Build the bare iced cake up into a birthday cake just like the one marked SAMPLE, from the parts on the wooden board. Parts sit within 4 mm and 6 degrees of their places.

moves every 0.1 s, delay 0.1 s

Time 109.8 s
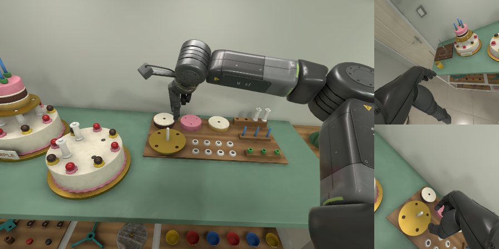C536 R502580377500600500484500599022t515521624i515572625m507544574r490540566l479539559e582536328 L366530257501600500557500418096t515512623i521394624m504394625r487393622l472396602e382527173 E465530

R563504530500513500500
R563504530500513500500
R564504530500513500500
R563504530500513500500e522511486
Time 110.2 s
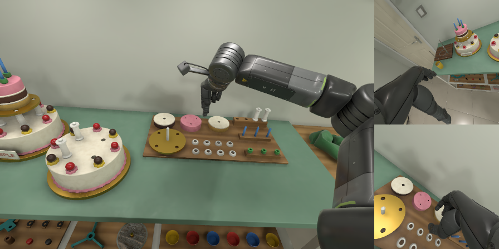C536 R527582389499600500502500600022t515521624i515572625m507544574r490540566l479539559e594543322 L366530257501600500557500418096t515512623i521394624m504394625r487393622l472396602e381527173 E465530

R563504530500512499500e518510488
R563503530501511499500e515509489
R563504529501511500500e512507491
R563504529501510500500
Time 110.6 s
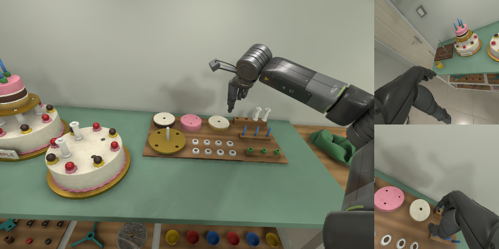C537 R552584401500600500517500598022t515521624i515572625m507544574r490540566l479539559e601546318 L366530257500600500557500418096t515512623i521394624m504394625r487393622l472396602e381527173 E465530

R563504529500509500500
R561504528500508499500
R557504527501507499500
R543505520501505499500
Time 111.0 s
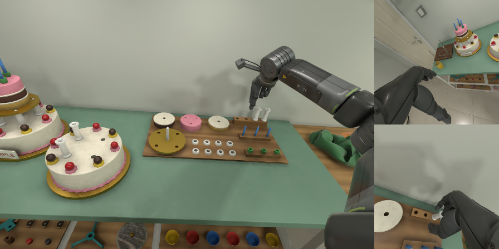C537 R577586413500600499528501596022t515521624i515572625m507544574r490540566l479539559e601548317 L366530257500600500557500418096t515512623i521394624m504394625r487393622l472396602e381527173 E465530

R526507512
R511505505
hold
R500499500501500500500
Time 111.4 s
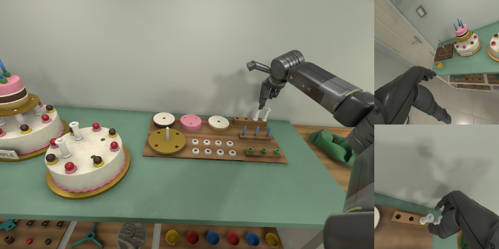C537 R584589416500600500530500595022t515521624i515572625m507544574r490540566l479539559e601548318 L366530257500600500557500418096t515512623i521394624m504394625r487393622l472396602e381527173 E465530

hold
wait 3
R499498498
R498498498
R497498498
